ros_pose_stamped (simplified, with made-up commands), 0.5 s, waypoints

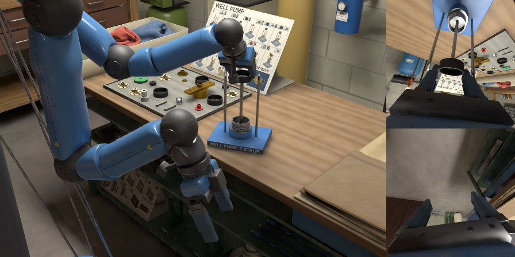R 293 -495 134, 24 -27 -93, 75 66 0, 94. L 635 -52 241, 50 45 -74, -67 74 0, 57. Base. Camera -105 -1170 794, 40 78 -49, 89 -46 -2
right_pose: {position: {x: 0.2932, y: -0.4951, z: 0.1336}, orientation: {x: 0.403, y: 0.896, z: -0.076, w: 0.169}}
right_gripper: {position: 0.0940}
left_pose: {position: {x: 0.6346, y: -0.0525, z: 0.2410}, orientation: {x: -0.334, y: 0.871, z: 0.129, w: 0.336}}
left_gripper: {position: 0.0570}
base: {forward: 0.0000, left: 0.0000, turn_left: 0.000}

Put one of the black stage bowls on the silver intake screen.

right_pose: {position: {x: 0.2931, y: -0.4950, z: 0.1336}, orientation: {x: 0.403, y: 0.896, z: -0.076, w: 0.169}}
left_pose: {position: {x: 0.6342, y: -0.0525, z: 0.1702}, orientation: {x: -0.334, y: 0.871, z: 0.129, w: 0.336}}
left_gripper: {position: 0.0523}
